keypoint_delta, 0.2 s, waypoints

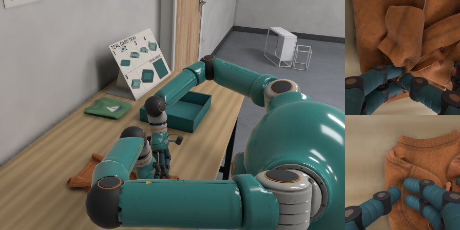R -3 715 878, 16 94 -29, -34 -23 -91, 3, tips 0 -11 145, 12 10 147, -12 10 147. L -27 716 787, 28 95 16, 23 -23 95, 0, tips 0 5 142, 12 -7 145, -12 -5 144. Base. Camera 1548, 2 48 87, 100 -3 0

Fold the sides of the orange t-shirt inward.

R501508500500502504497500495t500500500i500500500m500500500 L501506500500500500500500500t500478485i500520489m500518490 B500500500
